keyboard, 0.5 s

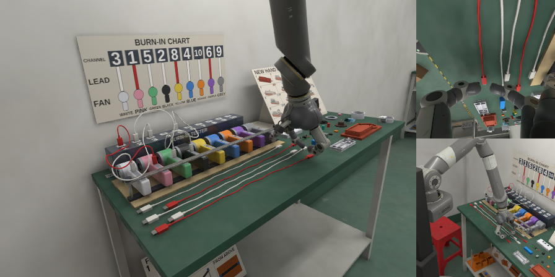R 293 305 715, 26 93 25, -46 -10 88, 16, tips 0 -21 158, 30 125 157, 0 18 160, -30 125 157. Base. Camera 341, -2 33 94, 100 7 0

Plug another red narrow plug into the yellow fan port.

> d2 f20 q9
